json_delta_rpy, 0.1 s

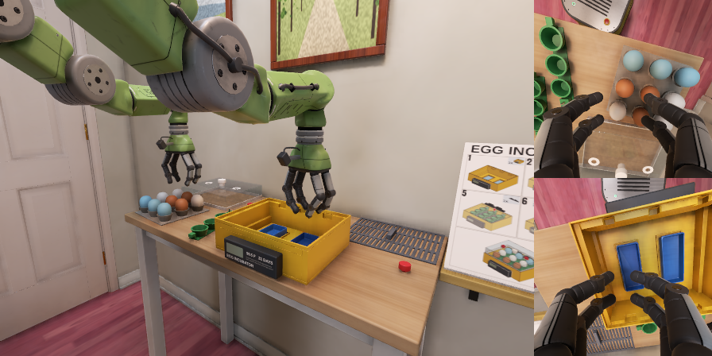R 506 -71 120, 0 0 -100, -4 100 0, 21, tips 18 -19 146, 18 18 145, -18 18 145, -18 -19 145. L 403 386 125, 0 -1 -100, -40 91 0, 56, tips 18 36 147, 18 -36 147, -18 -36 147, -18 36 147. Base. Camera 52 -463 320, 63 75 -21, 76 -65 0

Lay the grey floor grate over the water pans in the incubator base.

{"right": {"position": {"x": 1.8, "y": -9.2, "z": 1.4}, "rotation": {"roll": -0.1, "pitch": 0.1, "yaw": -0.8}, "grip": 0.09, "thumb": {"thumb_x": 0.0, "thumb_y": 5.7, "thumb_z": -2.3}, "index": {"index_x": 0.0, "index_y": -8.5, "index_z": -3.6}, "middle": {"middle_x": 0.0, "middle_y": -8.4, "middle_z": -3.6}, "ring": {"ring_x": 0.0, "ring_y": 8.2, "ring_z": -2.6}}}
